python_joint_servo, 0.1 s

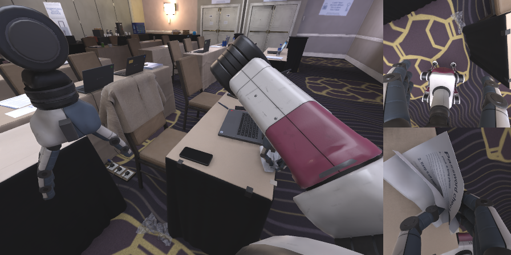R joints 127 14 -56 97 -125 46 -107, 380 -619 20, -21 -7 -97, -92 -32 22, 10, tips 0 -13 143, 23 13 146, 0 15 146, -23 14 146. L joints 141 10 74 90 123 83 -17, 531 -21 269, 0 0 -100, 0 -100 0, 126, tips 0 76 145, 23 -74 147, 0 -74 147, -23 -74 147. Torso joints 124. Camera 218 -53 520, 67 -50 -55, -60 -80 0
right.servo_j([2.217, 0.243, -0.982, 1.701, -2.181, 0.805, -1.866])
right.gripper.move(0.010)
right.move_thumb(0.000, -0.013, 0.143)
right.move_index(0.023, 0.013, 0.146)
right.move_middle(0.000, 0.015, 0.146)
right.move_ring(-0.023, 0.014, 0.146)
left.servo_j([2.458, 0.180, 1.300, 1.575, 2.154, 1.442, -0.294])
left.gripper.move(0.126)
left.move_thumb(0.000, 0.076, 0.145)
left.move_index(0.023, -0.074, 0.147)
left.move_middle(0.000, -0.074, 0.147)
left.move_ring(-0.023, -0.074, 0.147)
torso.move(0.124)

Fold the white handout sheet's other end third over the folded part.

right.servo_j([2.216, 0.244, -0.982, 1.700, -2.181, 0.804, -1.866])
right.gripper.move(0.011)
right.move_thumb(0.000, -0.015, 0.144)
right.move_middle(0.000, 0.014, 0.146)
right.move_ring(-0.023, 0.013, 0.146)
left.servo_j([2.458, 0.179, 1.301, 1.574, 2.155, 1.442, -0.294])
